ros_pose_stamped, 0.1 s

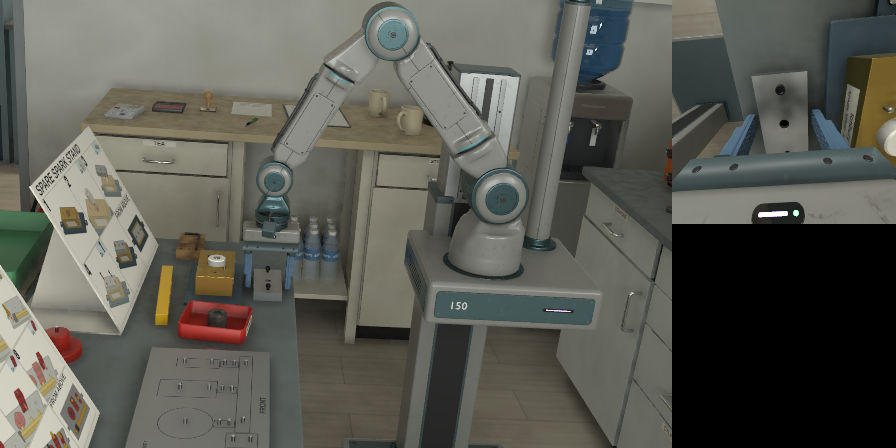R 63 -438 16, 0 0 -100, 1 -100 0, 69. Base. Camera 1677 -465 734, -94 9 -34, 6 99 9
pose: {position: {x: 0.0627, y: -0.4376, z: 0.0165}, orientation: {x: 1.000, y: 0.007, z: 0.002, w: 0.001}}
gripper: {position: 0.0690}
base: {forward: 0.0000, left: 0.0000, turn_left: 0.000}

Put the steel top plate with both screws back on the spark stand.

pose: {position: {x: 0.0627, y: -0.4376, z: 0.0166}, orientation: {x: 1.000, y: 0.007, z: 0.002, w: 0.001}}
gripper: {position: 0.0314}
base: {forward: -0.0001, left: 0.0000, turn_left: 0.001}
